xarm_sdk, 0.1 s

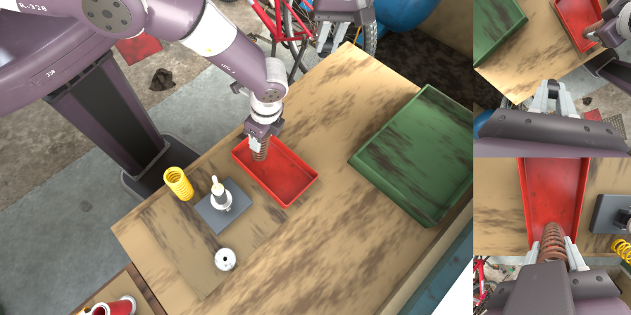R 463 131 116, -1 -1 -100, 0 -100 1, 47. L 495 322 297, -1 0 -100, -85 -53 1, 20. Base. Camera 620 -158 721, -27 31 -91, 81 59 -4
right.set_servo_cartesian([462.6, 130.5, 116.5, 179.3, 0.6, 0.3])
right.set_gripper_position(427)
left.set_servo_cartesian([495.4, 322.0, 296.7, 179.5, 0.1, -57.8])
left.set_gripper_position(180)
base.move(0.0, 0.0, 0.0)

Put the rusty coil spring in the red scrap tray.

right.set_servo_cartesian([461.9, 130.7, 106.3, 179.5, 0.5, 0.2])
right.set_gripper_position(337)
left.set_servo_cartesian([495.2, 322.0, 297.1, 179.5, 0.1, -57.8])
left.set_gripper_position(3)
